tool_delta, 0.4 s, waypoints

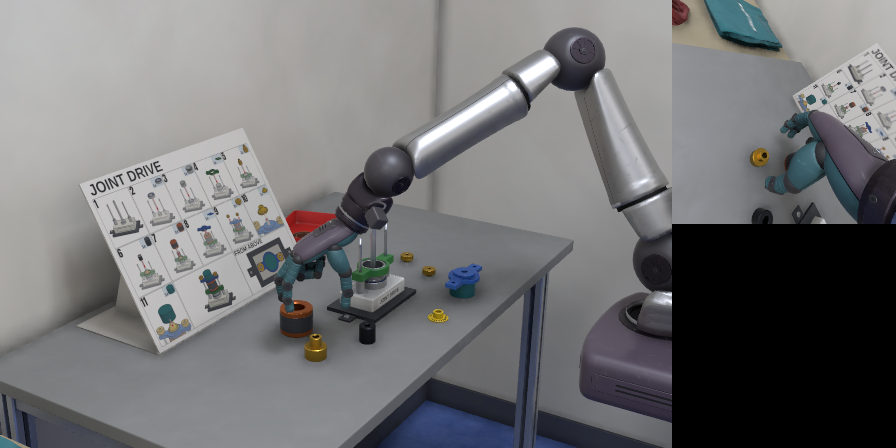R -30 653 1407, 1 100 0, -100 1 -5, 73, tips 15 3 124, 24 91 126, 6 91 126, -10 40 66, -22 39 60. Base. Camera 749, 0 35 94, 100 0 0

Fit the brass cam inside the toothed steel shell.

R507504538499500500501t500500500i500500500m500500500r500500500l500500500 B500500500
